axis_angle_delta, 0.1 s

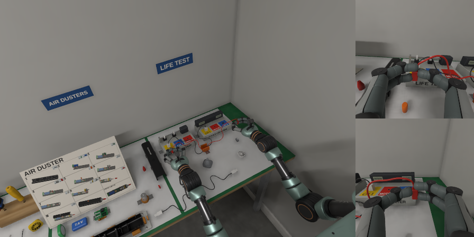R 774 -189 910, 100 0 -10, 1 -100 4, 4, tips 0 -12 129, 12 6 129, -12 11 130. L 772 232 910, 99 0 -10, 0 -100 1, 2, tips 0 13 129, 12 -1 130, -12 -11 130. Base. Camera 79 409 1731, 72 -25 -65, -42 -90 -12

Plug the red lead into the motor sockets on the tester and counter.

right position: -0.1 0.3 -1.0; rotation: 0.57 0.61 0.56 0.1; gripper: 0.0; thumb: 0.0 1.3 -0.8; index: 0.0 -0.8 -0.5; middle: 0.0 -1.1 -0.6
left position: 0.0 -0.3 -0.9; gripper: 0.0; thumb: 0.0 -1.4 -0.9; index: 0.0 1.0 -0.7; middle: 0.0 1.1 -0.6
base: 0.0 0.0 0.0
